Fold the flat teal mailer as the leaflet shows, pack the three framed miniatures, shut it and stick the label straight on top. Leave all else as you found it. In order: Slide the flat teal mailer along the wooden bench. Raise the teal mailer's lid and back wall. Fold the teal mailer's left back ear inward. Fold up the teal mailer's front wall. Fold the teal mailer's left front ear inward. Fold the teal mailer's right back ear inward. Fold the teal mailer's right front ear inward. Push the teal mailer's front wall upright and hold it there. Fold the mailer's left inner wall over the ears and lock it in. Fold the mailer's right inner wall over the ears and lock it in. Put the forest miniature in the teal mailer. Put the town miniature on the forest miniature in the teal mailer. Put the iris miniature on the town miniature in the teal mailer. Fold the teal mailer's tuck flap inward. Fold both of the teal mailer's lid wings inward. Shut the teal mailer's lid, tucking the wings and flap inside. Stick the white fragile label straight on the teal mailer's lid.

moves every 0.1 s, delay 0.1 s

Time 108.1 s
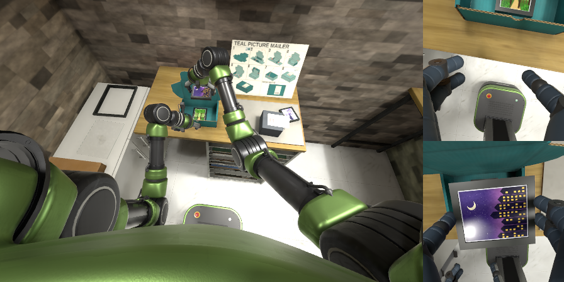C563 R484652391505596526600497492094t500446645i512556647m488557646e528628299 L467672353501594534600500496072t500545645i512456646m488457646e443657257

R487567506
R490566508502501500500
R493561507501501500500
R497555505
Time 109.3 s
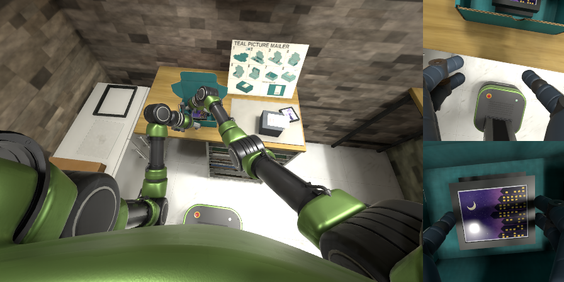C563 R479697395506596527599497490094t500446645i512556647m488557646e526627299 L467672353501594534600500496072t500545645i512456646m488457646e443657257

hold
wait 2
R502498499
hold
hold
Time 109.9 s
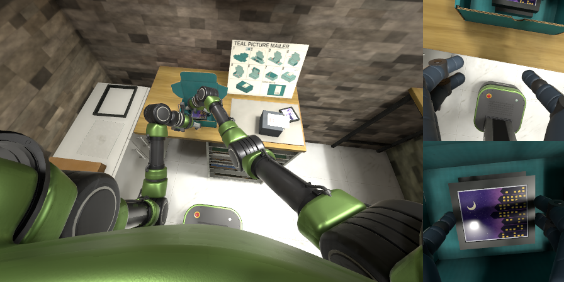C563 R479697395505596527599497490094t500446645i512556647m488557646e526627299 L467672353501594534600500496072t500545645i512456646m488457646e443657257

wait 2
Rt500507501i500494501m500493501
Rt500499500i500500501m500500501
Rt500499500i500501500m500501500
Rt500498500i500503500m500502500
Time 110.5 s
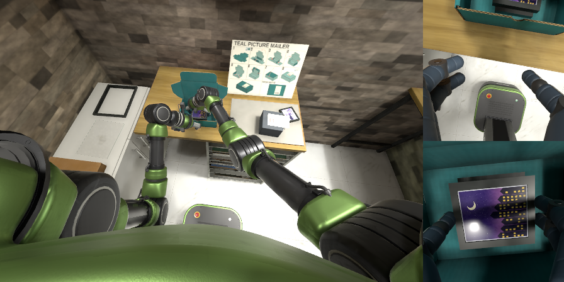C563 R479697395505596527599497490095t500445645i512557647m488557647e526627299 L467672353501594534600500496072t500545645i512456646m488457646e443657257

Rt500498500m500502500
hold
Rt500492500i500506500m500506500
Ri500504500m500504500
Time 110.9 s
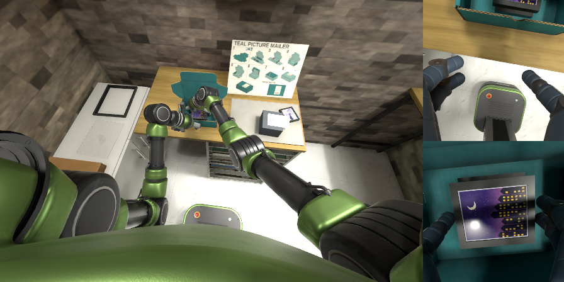C563 R479697395505596527599497490101t500442645i512560647m488560647e526627299 L467672353501594534600500496072t500545645i512456646m488457646e443657257

hold
hold
R501492498
R501478497
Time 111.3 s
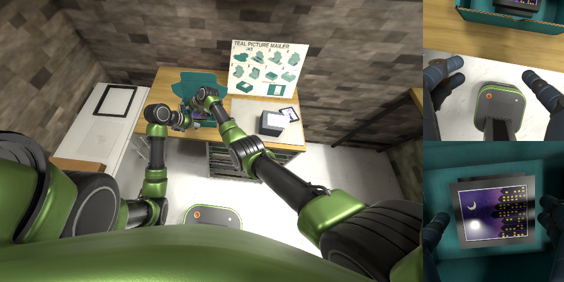C563 R479697395505596527599497490111t500435645i512563647m488563647e526627299 L467672353501594534600500496072t500545645i512456646m488457646e443657257

R501464496i500500499
R500456495
R504453493501501500500t500498500i500503500m500503500
R513453490501503499500i500503500
